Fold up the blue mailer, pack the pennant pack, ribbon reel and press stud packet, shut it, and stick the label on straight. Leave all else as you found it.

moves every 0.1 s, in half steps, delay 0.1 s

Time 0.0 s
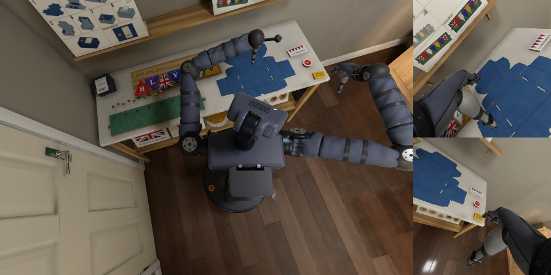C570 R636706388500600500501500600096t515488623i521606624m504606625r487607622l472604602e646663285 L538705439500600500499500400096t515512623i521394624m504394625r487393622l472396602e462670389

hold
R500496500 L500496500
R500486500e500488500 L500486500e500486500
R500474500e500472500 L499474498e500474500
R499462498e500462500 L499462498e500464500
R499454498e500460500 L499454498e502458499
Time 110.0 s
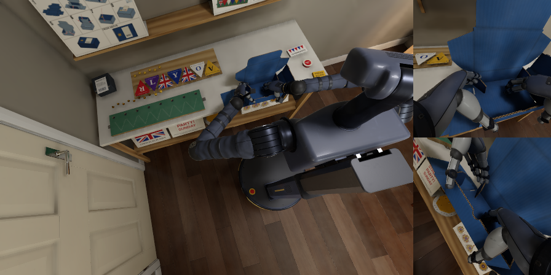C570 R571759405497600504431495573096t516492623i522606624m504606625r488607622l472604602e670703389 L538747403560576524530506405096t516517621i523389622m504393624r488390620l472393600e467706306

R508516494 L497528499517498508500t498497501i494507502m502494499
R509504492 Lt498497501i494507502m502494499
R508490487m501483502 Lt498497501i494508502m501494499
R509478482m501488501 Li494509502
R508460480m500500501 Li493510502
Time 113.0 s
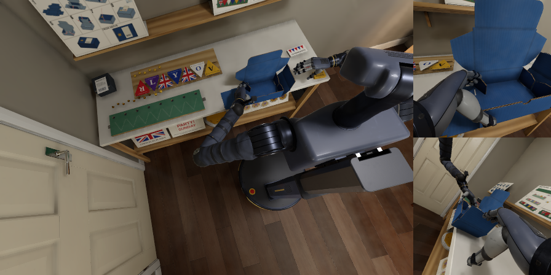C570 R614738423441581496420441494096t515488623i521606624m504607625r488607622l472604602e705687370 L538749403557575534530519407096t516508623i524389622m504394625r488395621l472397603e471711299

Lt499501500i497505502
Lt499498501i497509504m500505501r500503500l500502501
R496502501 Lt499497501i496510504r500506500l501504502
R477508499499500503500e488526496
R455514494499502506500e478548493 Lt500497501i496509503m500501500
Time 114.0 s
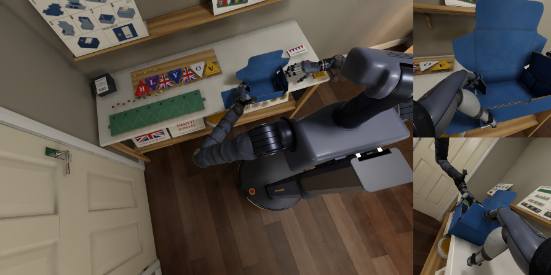C570 R601741420437577496423437495096t515488623i521606624m504607625r488607622l472604602e699697370 L538749403557575535530520407096t515510624i524393624m504399625r488403621l472402606e472711298

R459506494 Li496505502
R472504495498500501500
R490502500
hold
hold
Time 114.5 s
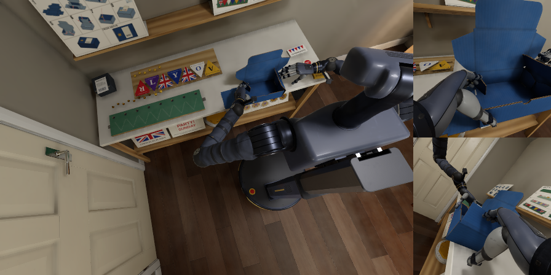C570 R594742419436577496423436496096t515488623i522606624m504606625r488607622l472604602e695701371 L538749404557575534530520407096t515510624i525392623m504398625r488403621l472402606e472711299

hold
R486500497499500503500t500510502i499492501m500496500r500496500l500497502
R476500492502498506500t500519502i499484501m500488500r500488500l500491505
R472500490502498506500i500485501m500488500r500489500l500491505
R474502494499498506500t499513500i500488500m500488500r500489500l501491504
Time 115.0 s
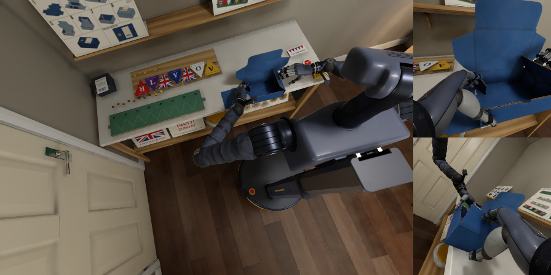C570 R591741418434575496426433495079t516501625i521594625m504598625r488598622l472598606e694702371 L538749404557575534530520407096t515509624i525392623m504398625r488403621l472402606e472711299

R474502494498496504500t499512500i500488500m500488500r500489500l501490503e487506509
R477502494t500513500i500488500m500488500r500489500l500488501
R479502495501498502500t500512500i501488500m500488500r500489500l500488500
R481504496501496502500t500508500i501489500m500488500r500488500l500490500
R483504497t500501500i500495500m500493500r500488500l500495500
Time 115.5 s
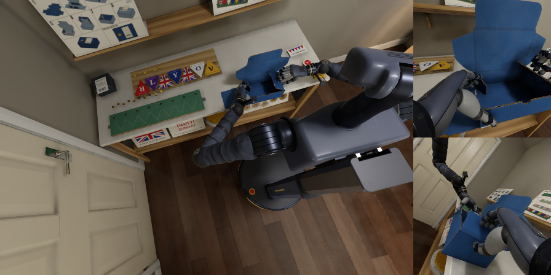C570 R584741416431572494428431493042t515520625i521576625m504579626r488581622l473579609e691704372 L538749404557575534530520407096t515510624i525391623m504398625r488403621l472402606e472711299

R487504499500498500500t500497500i500495500m500494500r500495500l500495500
R489506498498496501500t500502500i500498500m500500499r500494500l500495500
R489508498t501508499i500497499m500500499
R492510498499496498500
R493512500499496496500
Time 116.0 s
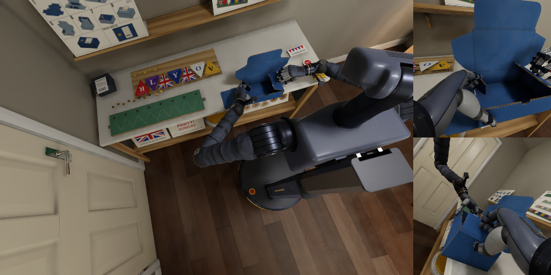C570 R583741415431572492428431492037t515520624i521572625m504573625r488570622l473572609e689706373 L538749404557575534530520407096t515509624i524390623m504398625r488403621l472402606e472711299

R493512500501496487500
R490512500504496478500
R488514501503496476500
R490514500503496479500
R491514501504498481500
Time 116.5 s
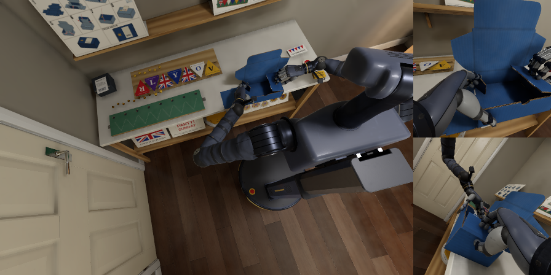C570 R582743416443582491419443488034t516524624i521572625m504574625r488569622l473571609e688701378 L538749404557575534530520407096t515509624i524390623m504398625r488403621l472402606e472711299

R491514501503498479500
R491516501505496475500e488468532
R491518501504494471500
R492524503506492469500
R495530503505492472500t500504499i500498500m500498500r500498500l500499500
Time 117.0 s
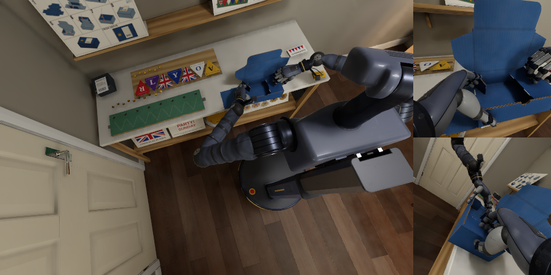C570 R582746416464593493409463482033t516524624i521571624m504573624r488569622l473571609e686693386 L538749404557575534530520407096t515509624i524390623m504398625r488403621l472402606e472711299

R501530504504494478500
R503530505503494483500l500498500
R505530504502496489500i500498500l500498500
R507528503500498493500i500497500m500499500r500498499l500498500
R504524502501496497500t500503500i500496500m500498500
